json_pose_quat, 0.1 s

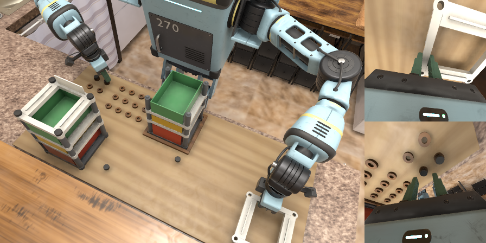R 305 -228 59, -18 10 -98, -48 -87 0, 36. L 510 495 62, 0 0 -100, 100 1 0, 15. Base. Camera 851 343 845, -52 -21 -83, -44 90 5
{"right": {"position": [0.305, -0.228, 0.059], "rotation": [0.024, -0.963, 0.249, 0.100], "gripper": 0.036}, "left": {"position": [0.510, 0.495, 0.062], "rotation": [0.000, 0.702, 0.712, 0.001], "gripper": 0.015}, "base": [0.000, 0.000, 0.000]}

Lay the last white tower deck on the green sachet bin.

{"left": {"position": [0.493, 0.464, 0.102], "rotation": [0.001, 0.703, 0.711, 0.001], "gripper": 0.000}}
